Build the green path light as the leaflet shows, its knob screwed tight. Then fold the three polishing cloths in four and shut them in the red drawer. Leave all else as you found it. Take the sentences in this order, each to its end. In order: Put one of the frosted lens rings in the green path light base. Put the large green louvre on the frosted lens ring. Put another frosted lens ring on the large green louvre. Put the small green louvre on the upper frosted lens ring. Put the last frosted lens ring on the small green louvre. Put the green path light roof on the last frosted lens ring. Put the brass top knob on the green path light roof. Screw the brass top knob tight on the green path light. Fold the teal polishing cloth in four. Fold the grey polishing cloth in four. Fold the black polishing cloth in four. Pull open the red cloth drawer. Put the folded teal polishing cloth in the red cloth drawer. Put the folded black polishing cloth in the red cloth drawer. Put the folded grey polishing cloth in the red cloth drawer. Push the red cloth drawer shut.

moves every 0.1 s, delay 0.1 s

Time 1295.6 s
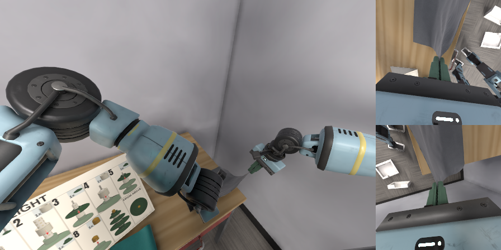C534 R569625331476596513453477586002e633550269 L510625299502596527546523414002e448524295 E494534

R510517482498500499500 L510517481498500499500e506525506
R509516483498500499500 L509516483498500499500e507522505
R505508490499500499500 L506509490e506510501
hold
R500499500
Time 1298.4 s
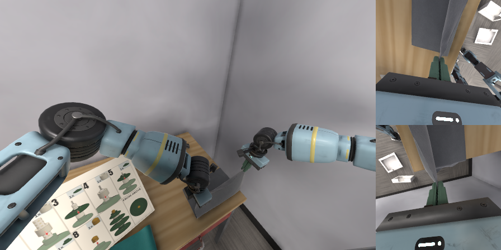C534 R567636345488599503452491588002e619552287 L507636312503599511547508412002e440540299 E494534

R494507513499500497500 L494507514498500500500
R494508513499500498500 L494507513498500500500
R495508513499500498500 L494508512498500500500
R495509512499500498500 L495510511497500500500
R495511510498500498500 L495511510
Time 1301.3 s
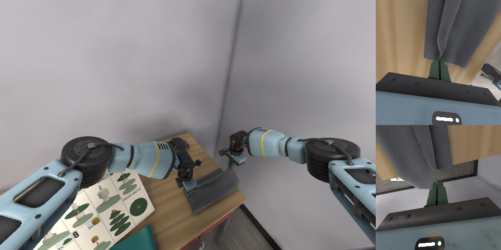C534 R559656362497600496452502588002e592567303 L498656328509599494547490412002e435564298 E494534

R499503502498500499500 L500502501493500496500
R499503502498500499500 L499503501493500497500
R499503503498500499500 L499503502493500497500
R499502503498500499500 L500503501493500496500
R499502502498500499500 L500502501494500496500
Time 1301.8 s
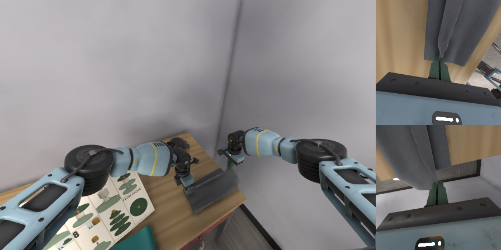C534 R558658363498600492453506588002e587569304 L498658329515597481546476415002e435570297 E494534

R499503502498500499500 L499502501494499496500
R499503502498500498500 L499502501493500496500
L499502501
hold
hold
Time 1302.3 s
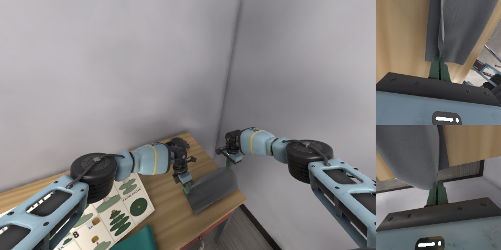C534 R558659364500599489453510588002e583570305 L497659330521594472544465417002e437574296 E494534

hold
hold
hold
hold
R500500502500500501510 L499500502500500500510
R499500504501500501516 L498500503500499500516
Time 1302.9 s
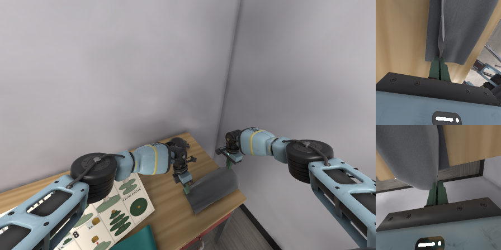C534 R558659364500599489453509588006e583570305 L497659330521594472544465417010e437574296 E494534

R497501505 L498500504
R497501505501500500509 L497500505500500500509
R497500505501500501500 L497500505
R498500505502500501509 L498500504500500500509
R498500504 L498500504
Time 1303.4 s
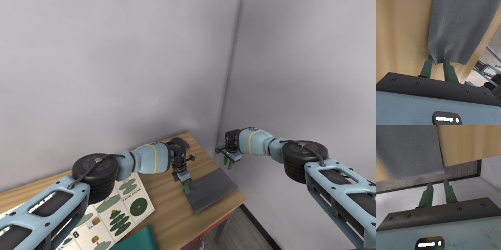C534 R557659367498600492453507588036e581571305 L496659332521594472545465418036e438574296 E494534

R497500504501500501500 L498500504
R497498504502500502500 L497498504501500501500
R498497503504500502503 L498496504502500501503
R499495503504500502500 L498495504502500501500
R499496503504500502500 L498496503502500501500
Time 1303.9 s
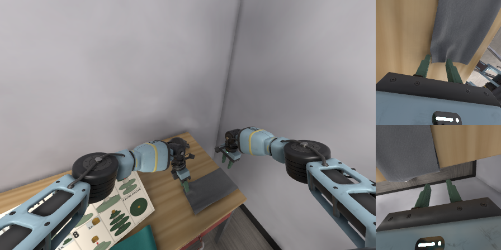C534 R556658369496600496453501588039e583570305 L495657334520595474545468417039e437573296 E494534

R498496504504500502500 L498497503502500501500
R499495503504500502503 L498495503502500501504
R500490502504500502500 L498490501503500502500
R502485500503500502503 L498485500505500503500
R502483500503500502500e514485498 L498483499506500503500e490477505
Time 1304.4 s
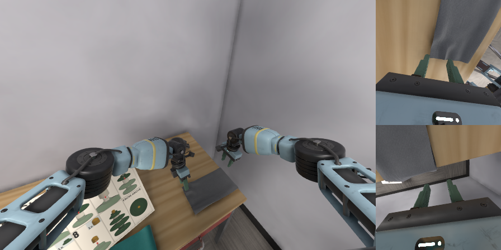C534 R555653370492600504453493588045e589567304 L494653335517596480546474415043e434568297 E494534

R502483499503500501500 L498483499506500503505
R502483499502500501500 L498483499505500503500
R502483500502500502505 L498483499505500503500
R502483500503500502500 L498483500506500504500
R502484500503500502500 L499484500505500503500
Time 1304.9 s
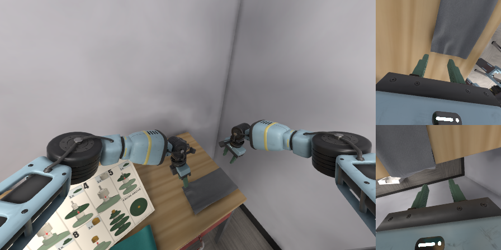C534 R556644370489599509453487587050e597560302 L493643335511599491547487413048e430556299 E494534

R501490500 L499490500503500502500
R500497500 L499497500501500501503
hold
hold
hold
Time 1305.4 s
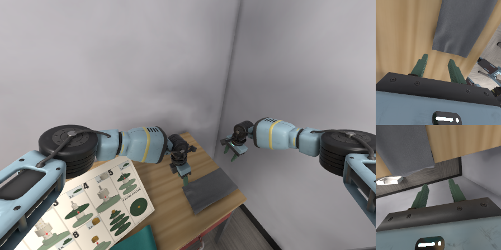C534 R557641370488599510453485587050e598558301 L492641335509599493547490413051e430553299 E494534

hold
hold
R501500498497506502500 L497496498501499499500
R502501496494511504503 L494491495501499499497
R502501496493513505500 L493489494501499499500
R502501496493514505500 L494490494501499499500
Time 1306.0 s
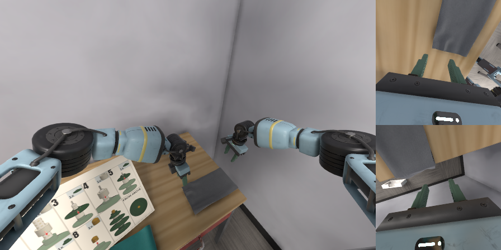C534 R557641369485599506463489592053e598559301 L491638334510599495548491413048e426550299 E494534

R502501496493514505500 L494490494502499499500
R502501496493513505500 L493490495502499499500
R502501496493513505500 L493490494501499499500
R502501496493514505503 L493490494501499499500
R502501496493514505500 L494490494502499499500
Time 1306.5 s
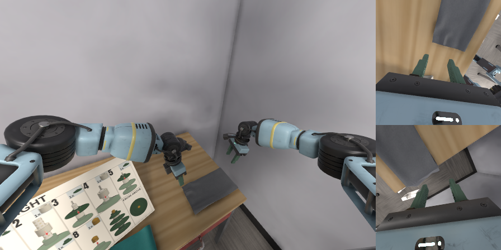C534 R558642367476597498489499599053e599562301 L487633331512599498550492414048e419545298 E494534

R502501496493513505500 L494490495502499499497
R502500497493513505500 L494490495501499499500
R501500496493513505500 L493490494501499499500
R501501496494513505500 L493490494502499499500
R502500497494513506500 L493490494
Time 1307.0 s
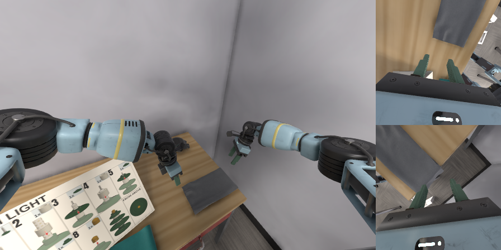C534 R559642365466594492514513598056e600564299 L484627328514599502551494414045e412539296 E494534

R502500497493513506503 L494490494501499499500
R502501497493513505500 L494490495501499499500
R501501497493514505500 L493490494502499499500
R501499497493514505500 L493489494502499499500e490488494
R502500497493513505500 L494490494501499499500e491489494
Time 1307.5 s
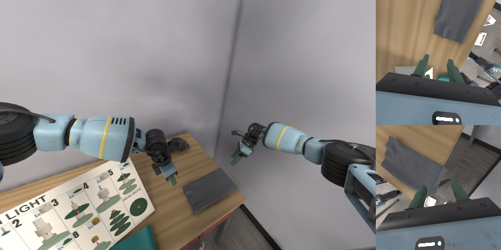C534 R560642363454589491537528589059e603566297 L480622324516599505553496415045e406534293 E494534

R503501497493513505500 L494490495501499499497
R502501497493513505503 L493491495501499499500
R501500497493513505500 L493490495502499499500
R501500497493513505500 L493490494502499499500
R502500498493514505500 L493490494501499499500
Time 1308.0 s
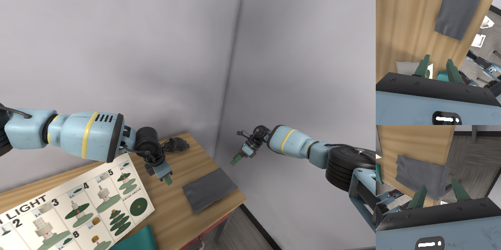C534 R561642362444583492554543572062e606569295 L476616322518598509554497416042e401530290 E494534

R502500498494514505500 L494490494501500499500
R502500498494513506500 L494490495502499499500
R502500498493513506503 L494490494502499499500
R502500498493513505500e508499495 L493490494501499499497
R502500498493513505500 L493490495501499499497
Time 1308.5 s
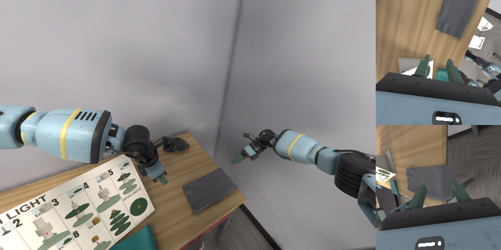C534 R562642361435576497564557551065e610570292 L473610319520597512556499417042e395527286 E494534

R503500498493513505500 L493488495502499499500
R502500497494509508500 L491479496503498498500e486487486
R502502496496505510503 L487471498503497496500e480486480
R500503496496503511500 L486467499503497496500
R500503496496502511500 L485466498503497496500
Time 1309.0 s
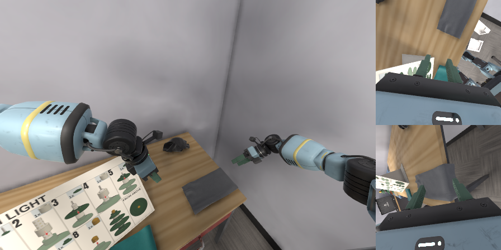C534 R563643359424566501562571532068e612574289 L467599317524596517559500419039e386521277 E494534

R501504496496502512500 L485467498503497496500
R502503497496503512504 L486466499503497496500
R501503496496503511500 L486467499503497496500
R501502496496503511500 L486466499503497496500e484493477
R501502497496502512500 L486466499503497496500e485492476
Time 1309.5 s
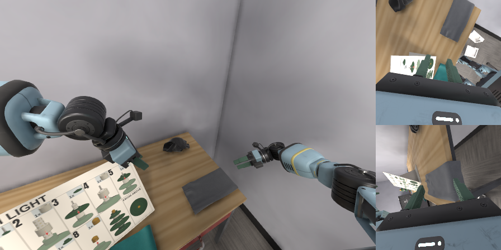C534 R564644357412548501547585523072e608582288 L459580316530592525563500423039e375517264 E494534

R502503497496502512503 L486466498504497496500
R501502497496503511500 L486466499504496496500
R501503496496503510500 L487470499503497496500
R501502498498502507500 L492481499
L497494500500499499500
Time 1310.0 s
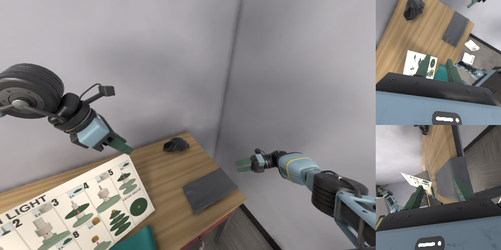C534 R565645355404529503529595515075e597590291 L452563315535588533568500426039e368516254 E494534

hold
hold
hold
hold
R500505499e504503499 L500504501e498509505
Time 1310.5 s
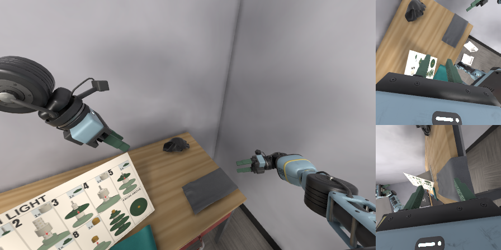C534 R565645355404528503528595515075e597590291 L451562315535588533568500427039e368517254 E494534

R500515497498500500500e513511497 L500514502498501500500e494530515
R500526496e522521494 L500524502e492549524
R501529499499500499500e522527495 L500527502499500500500e492557524
R501523502e518526496 L500523500e494552520
R500516502e517523496 L500518499e496543516
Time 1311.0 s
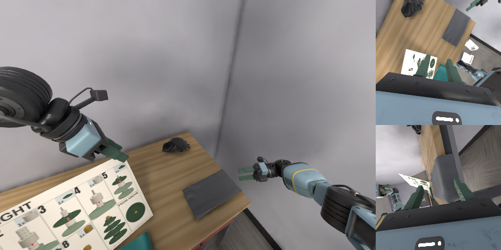C534 R565650344404529502529595512075e606593279 L452566307536589530568497427039e366532255 E494534

R500515501e515522496 L500516499501500500500e498539514
R501514502501500501500e513522496 L500515499e499537514
R500513502e512523496 L500515499501500500500e501540516
R499510503502500500500e513522494 L500511499e503540518
R500503503e512518493 L500504499502500501500e505533517
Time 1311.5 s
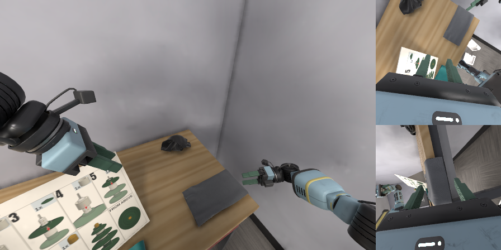C534 R566644337404528503528595514075e614592267 L453561298536588531568498427039e366541255 E494534

R500498502 L501499499e505518512
hold
hold
hold
R499502499500500500504
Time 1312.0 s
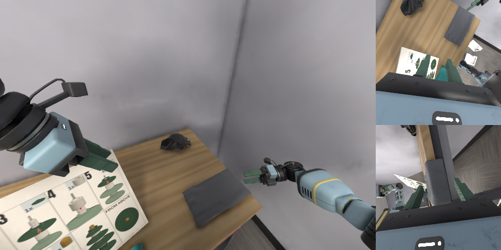C534 R566641336404528503528595515075e616591265 L453558296535588533568500427039e368543256 E494534

R496502497
R493502495500500501508
R491502494
R491503495500500500505
R491503495
